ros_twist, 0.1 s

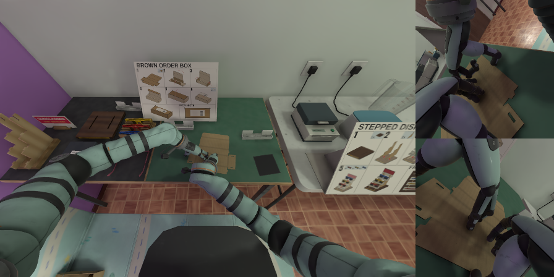R 433 -19 731, 8 -4 -100, 90 -42 8, 30, tips 12 9 91, 13 67 92, 5 37 62. L 478 57 742, 14 -2 -99, 18 98 0, 81, tips 13 11 103, 18 -90 104, 1 -87 105. Base. Head 0 45. Camera 146 -1 1340, 59 0 -81, 0 -100 0

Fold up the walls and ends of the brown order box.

right_twist: {linear: {x: 0.006, y: -0.003, z: 0.030}, angular: {x: 0.00, y: 0.00, z: 0.00}}
right_gripper: {position: 0.029}
right_thumb: {thumb_x: 0.000, thumb_y: 0.000, thumb_z: 0.000}
right_index: {index_x: 0.000, index_y: 0.000, index_z: 0.000}
right_middle: {middle_x: 0.000, middle_y: 0.000, middle_z: 0.000}
left_twist: {linear: {x: 0.003, y: -0.002, z: -0.002}, angular: {x: 0.00, y: 0.00, z: 0.00}}
left_gripper: {position: 0.072}
left_thumb: {thumb_x: 0.000, thumb_y: 0.000, thumb_z: 0.000}
left_index: {index_x: 0.000, index_y: 0.000, index_z: 0.000}
left_middle: {middle_x: 0.005, middle_y: -0.013, middle_z: 0.007}
cmd_vel: {linear: {x: 0.000, y: 0.000}, angular: {z: 0.00}}
head: {pan: 0.00, tilt: 0.00}
